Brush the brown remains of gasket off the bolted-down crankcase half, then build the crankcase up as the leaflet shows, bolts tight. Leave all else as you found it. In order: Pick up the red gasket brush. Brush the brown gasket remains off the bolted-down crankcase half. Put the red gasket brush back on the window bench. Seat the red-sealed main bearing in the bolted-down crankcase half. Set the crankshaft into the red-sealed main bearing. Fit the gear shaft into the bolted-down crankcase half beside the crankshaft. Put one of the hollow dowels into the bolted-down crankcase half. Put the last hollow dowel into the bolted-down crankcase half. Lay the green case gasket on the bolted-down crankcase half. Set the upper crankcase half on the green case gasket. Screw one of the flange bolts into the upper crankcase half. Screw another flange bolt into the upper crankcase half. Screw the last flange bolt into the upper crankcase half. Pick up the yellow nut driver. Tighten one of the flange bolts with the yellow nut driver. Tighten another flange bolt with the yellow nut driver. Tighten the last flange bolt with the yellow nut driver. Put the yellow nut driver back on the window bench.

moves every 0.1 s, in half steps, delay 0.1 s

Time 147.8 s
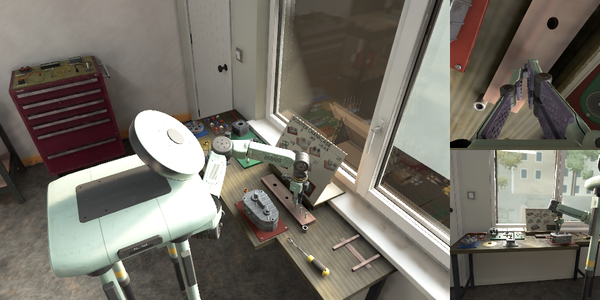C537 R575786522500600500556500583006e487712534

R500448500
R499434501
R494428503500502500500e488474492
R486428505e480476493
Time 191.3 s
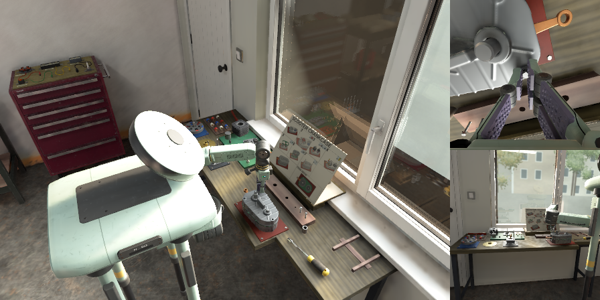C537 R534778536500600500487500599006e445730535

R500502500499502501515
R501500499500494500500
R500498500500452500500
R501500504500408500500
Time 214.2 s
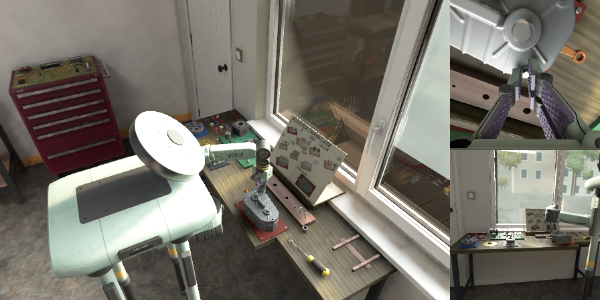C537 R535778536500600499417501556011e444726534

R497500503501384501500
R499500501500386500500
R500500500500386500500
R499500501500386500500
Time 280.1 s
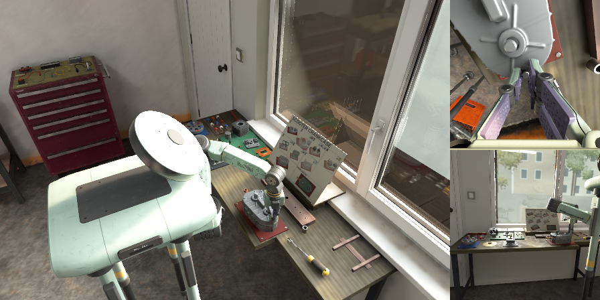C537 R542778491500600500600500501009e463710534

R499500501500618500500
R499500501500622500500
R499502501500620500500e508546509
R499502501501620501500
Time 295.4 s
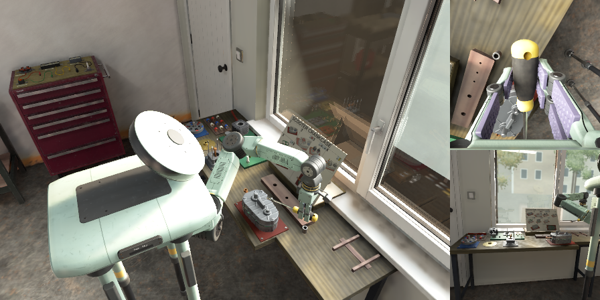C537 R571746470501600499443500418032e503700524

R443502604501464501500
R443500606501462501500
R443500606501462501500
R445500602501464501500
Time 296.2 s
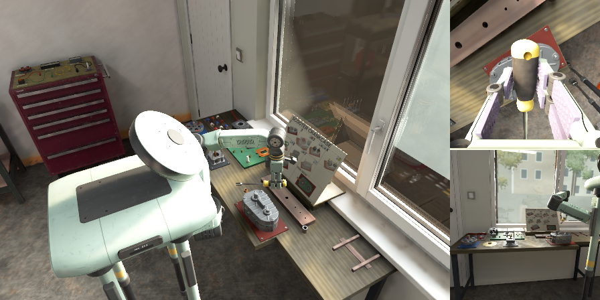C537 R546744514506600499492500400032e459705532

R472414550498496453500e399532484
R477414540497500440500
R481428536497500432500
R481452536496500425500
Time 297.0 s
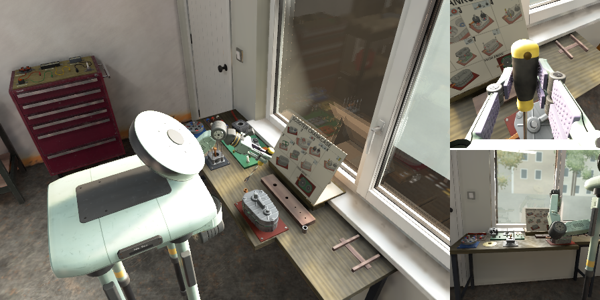C537 R536721532587550496495500400032e420749523

R485506525495500426500e477648413
R488518519495500447500e493612428
R494534508500500473500e512582451
R499542501500500492500e514556465
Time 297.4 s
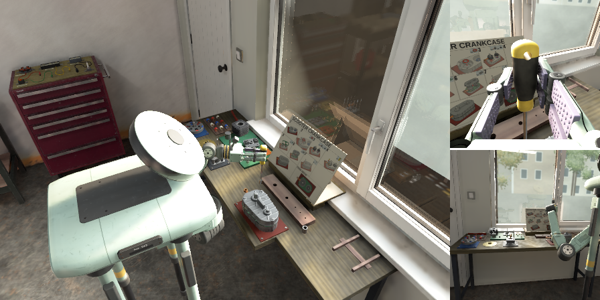C537 R533723537600506496496500400032e417782506

R500544500499500499500e511540474
R500540500e507528478
R501532501e505522482
R500518500e505512490
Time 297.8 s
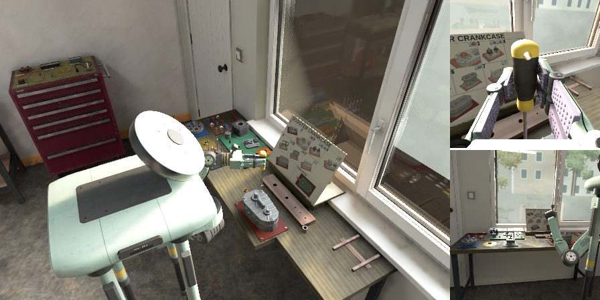C537 R532732537600503496496500400032e420792500

R500506500e500504497
Re499500501
R500500500
hold
R500504500
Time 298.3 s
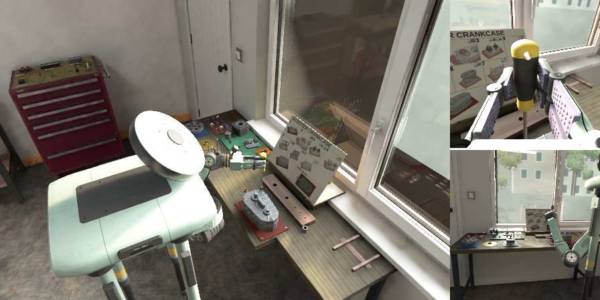C537 R533734537600504496496500400032e420794498

R499508499
R499508499
R500508500
R500506500
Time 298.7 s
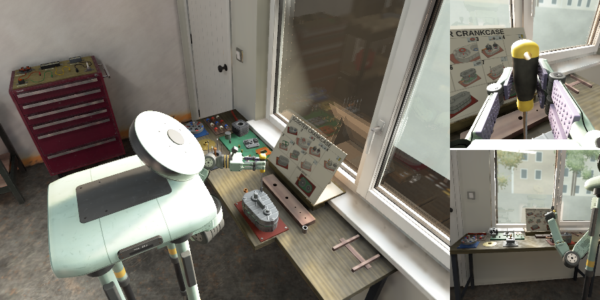C537 R532735537600504496496500400032e421795497

hold
hold
hold
R500502500499506499500
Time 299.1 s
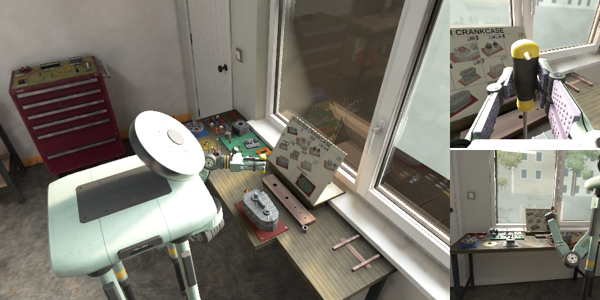C537 R532736537600504496496500400032e421796497

R500506500499514499500
R501508501500522500500
R501508501500528500500
R501506501500532500500
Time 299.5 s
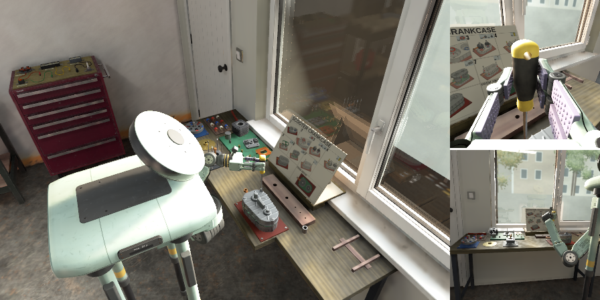C537 R532737537599504484484500401032e423795499

R501506501500536500500
R501506501499536501500
R501504501499536501500
R501504501500538500500
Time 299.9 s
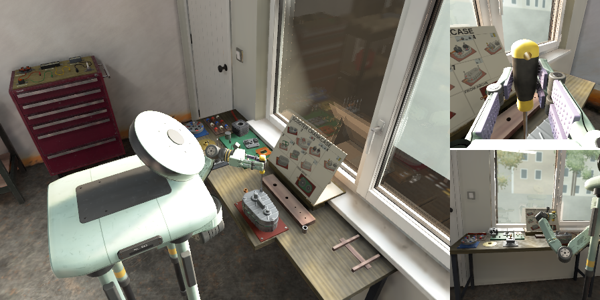C537 R532737538592504460460501408032e428791508

R501504501499538501500
R501504501499538501500
R501504501500538500500
R501504501500538500500
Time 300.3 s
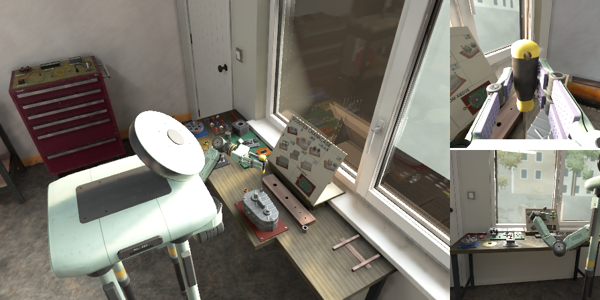C537 R533737538578504438438500422032e435785517

R501504501499538501500
R501502501500534500500
R503504500500526500500
R500504500500518500500
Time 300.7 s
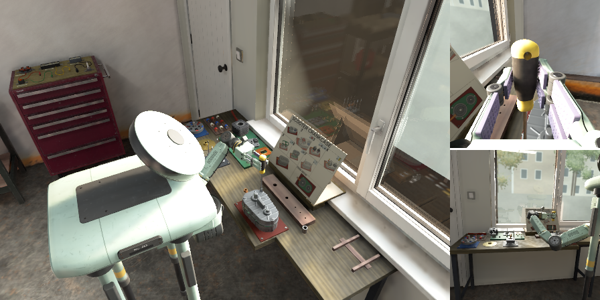C537 R533737538561504421421500439032e444779525

R500504500500516500500
R500504500500516500500
R500504500500516500500
R501504501500516500500
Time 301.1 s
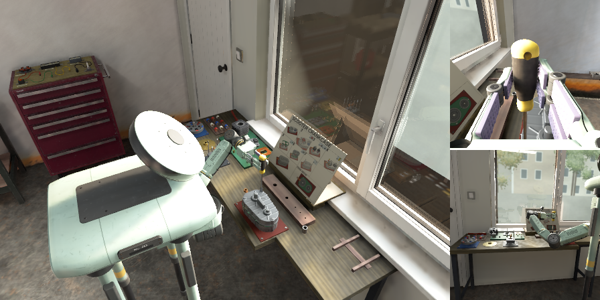C537 R533737538555504416416501445032e448776527

R503504500500518500500
R500504500500516500500
R500504500500516500500
R500504500500518500500
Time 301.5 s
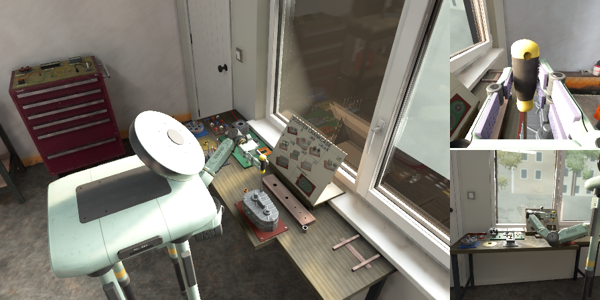C537 R533737539547503412412501453032e452774529

R501504499500518500500
R500504500500518500500
R501504501500516500500
R503504500500516500500
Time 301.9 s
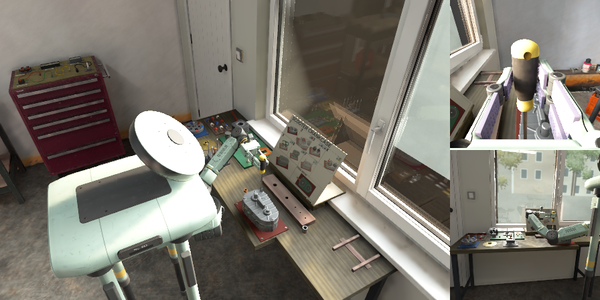C537 R533737539539504408408501461032e456772531

R500504500500518500500
R500504500500518500500
R501504499500518500500
R501504499500516500500
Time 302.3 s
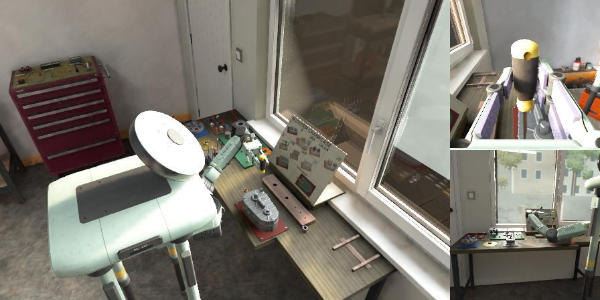C537 R533737539531503405405500469032e460769533

R500500500500500500500
hold
hold
hold
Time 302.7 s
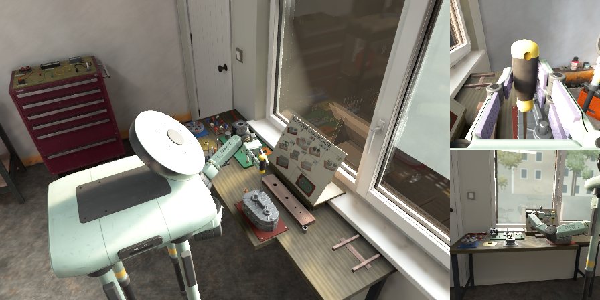C537 R534737539530503405404501470032e457764534

hold
R500490500500492500500e507526493
R499480499500486500500
R490476495500484500500
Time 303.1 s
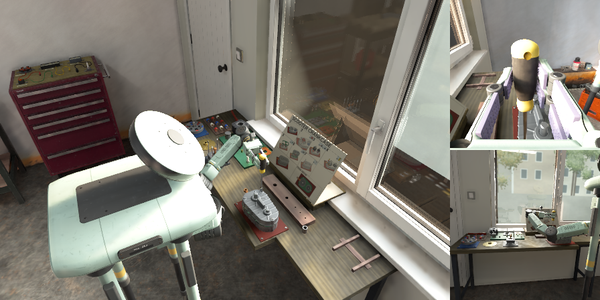C537 R534736538533504406406500467032e458766533

R478478491500482500500
R450486478500482500500
R425494466497484500500
R417498460497486500500
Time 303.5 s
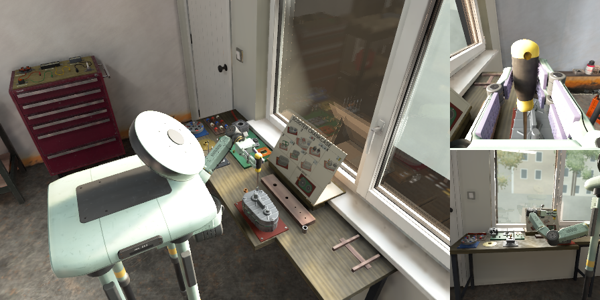C537 R526732535545504411411500455032e448770530

R422502463500488500500e427534453
R443510473500490500500
R468516486500492500500
R489512494500496500500
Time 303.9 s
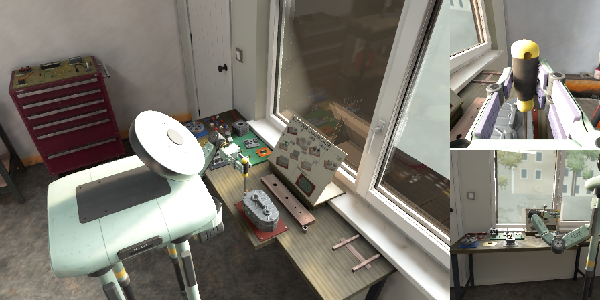C537 R512733528554503416416500446032e433779520

hold
hold
hold
R500506500
R500510500
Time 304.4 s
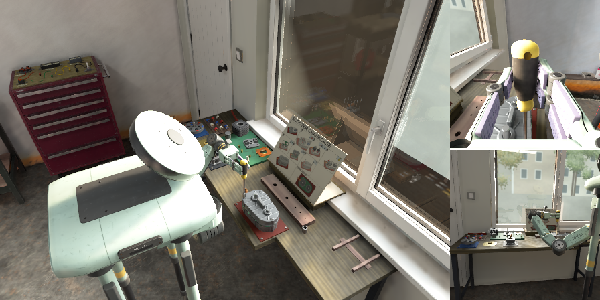C537 R511734527555503416416500445032e431781518

R500510500
R500508500
hold
hold
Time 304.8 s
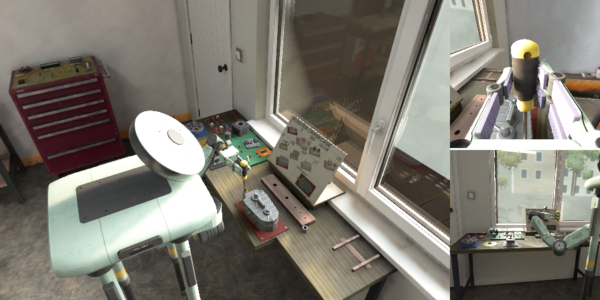C537 R511736527555504416416500445032e432782517

hold
R501500499500502500500
R500504500500510500500
R501510501499518499500
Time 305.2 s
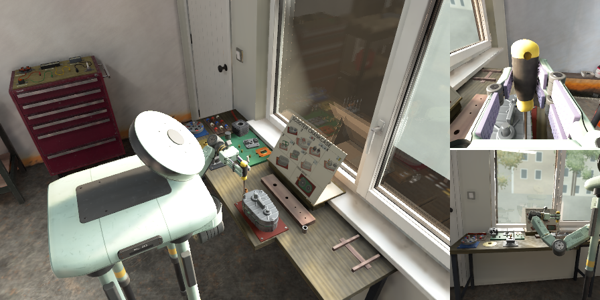C537 R511737527553504416415500447032e432782517

R501508501497526500500
R503506500500530500500
R503506500500530500500
R503504500500526500500
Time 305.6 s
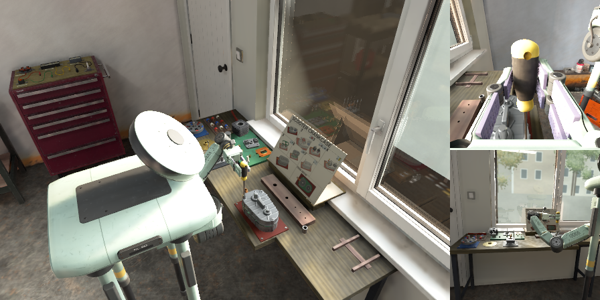C537 R511737528536503407407500464032e438779522

R501502499500524500500
R501502499500524500500
hold
hold
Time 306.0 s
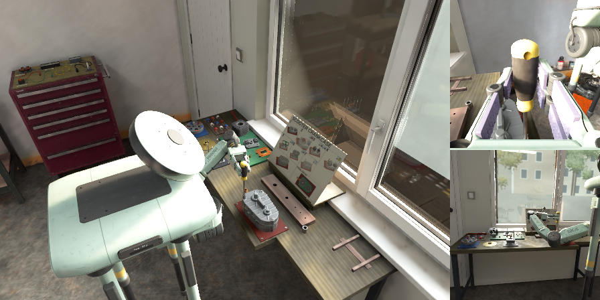C537 R511737528522503402402500478032e440770527

hold
hold
R500492500500496500500
R500484500500488500500
R497476500500470500500
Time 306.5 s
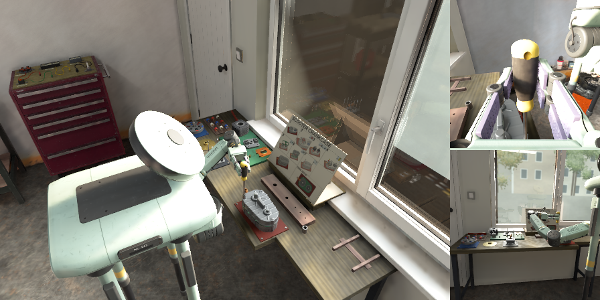C537 R511737527522503403402500478032e439768527

R497476500500452500500
R497484500500442500500e413524441
R496494498499438499500e411532427
R496500498499434499500
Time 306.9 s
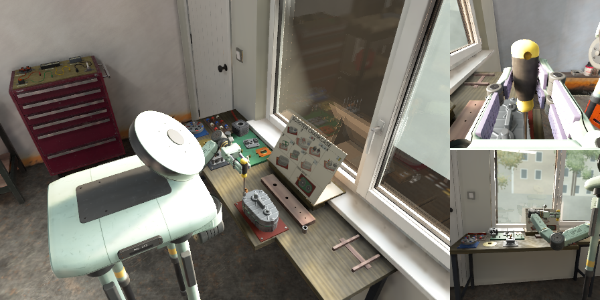C537 R511732527551504414414500449032e426771520

R496500498500434500500
R496500498500450500500e454538429
R497500500500476500500
hold
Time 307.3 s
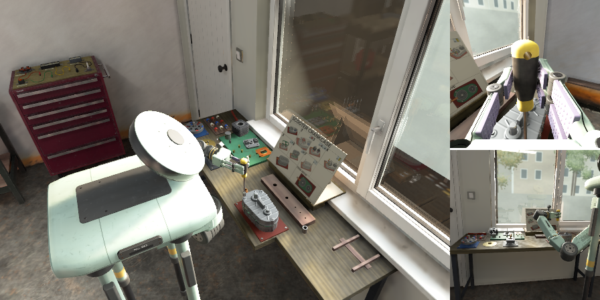C537 R510732527583503445445500417032e411779502

hold
hold
R500498500e506506500
Re525528504
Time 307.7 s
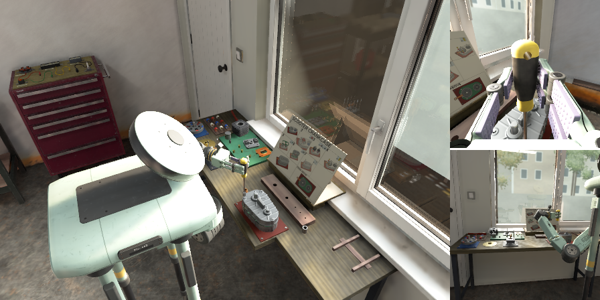C537 R510732527585503447447500415032e410780501

Re545548508
Re555552510
Re560550510
Re560546510
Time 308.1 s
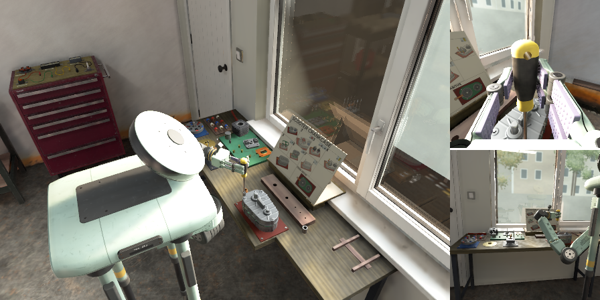C537 R510732527585503447447500415032e419788502

Re560540510
Re559536508
R500500500500490500500e537530493
R499500501500476500500
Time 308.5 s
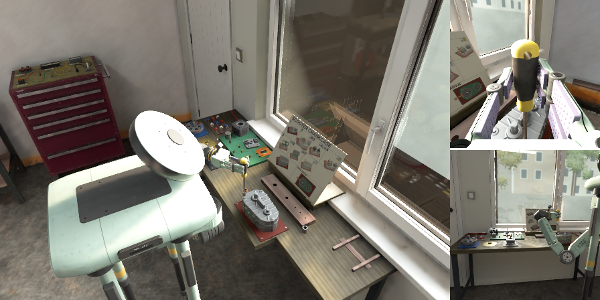C537 R510732527585503448448500415032e432797505

R497502500500470500500
R499506499500470500500
R499508499500470500500
R499506499500472500500
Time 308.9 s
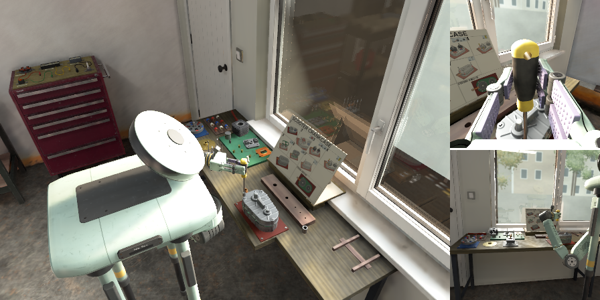C537 R510733527595503468468500405032e432803497

R499504499500480500500
hold
hold
R501504499
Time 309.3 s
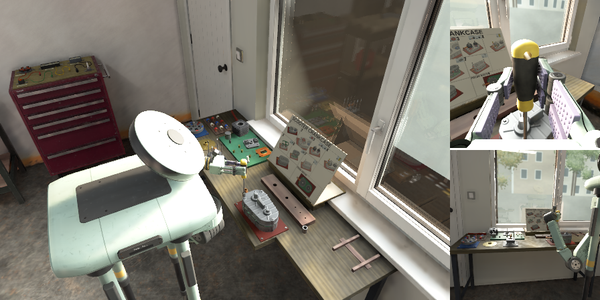C537 R510734527598503480480500402032e432807492

R502508496
R501510499
R500510500
R500506500
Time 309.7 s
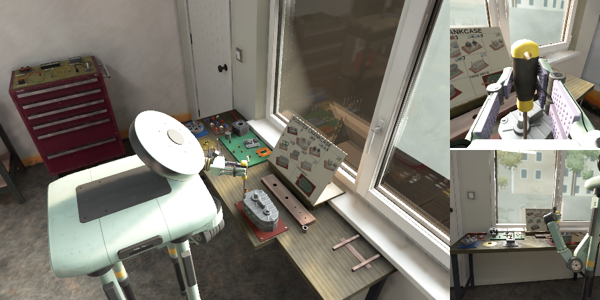C537 R510736526598503480479500402032e433808491

hold
hold
R500500500499502499500
R500504500499510499500
R500510500499518499500
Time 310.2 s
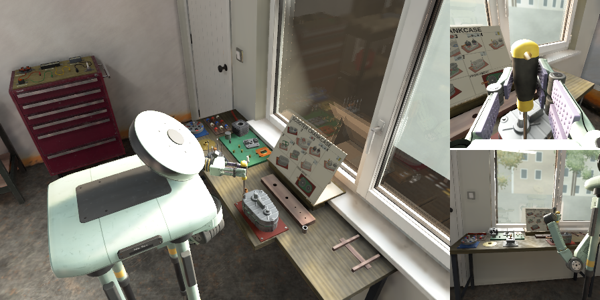C537 R510736526598503479479500402032e433809491

R499508501499526499500
R501506501499530499500
R503506500499534501500
R503504500499538501500
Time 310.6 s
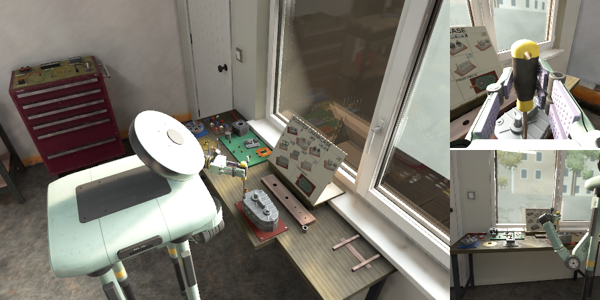C537 R510737527593502463463500407032e434806495

R501504501499540501500
R501502501497540500500
R503502500499538501500
R503502500499538501500
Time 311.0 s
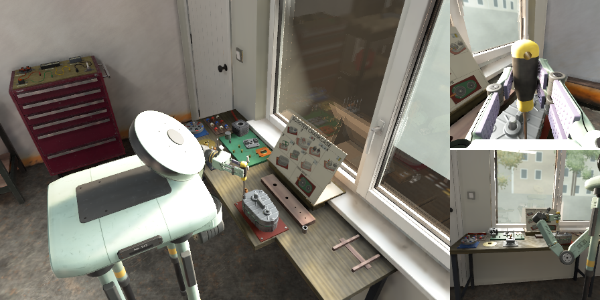C537 R510737527579503439439500421032e436799505

R501502501497540500500
R501502501497540500500
R501502499499532501500
R501504499499522501500
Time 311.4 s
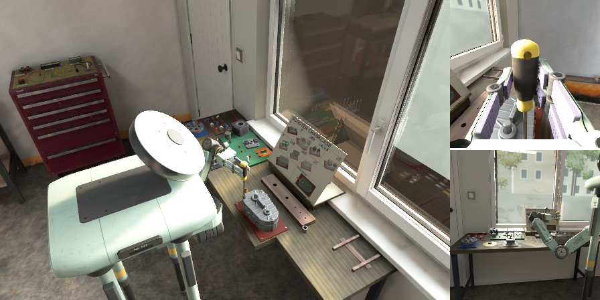C537 R511737527561503421421500439032e441793514

R500502500499516501500
R500502500499516501500
R501504499499518501500
R501504499499518501500
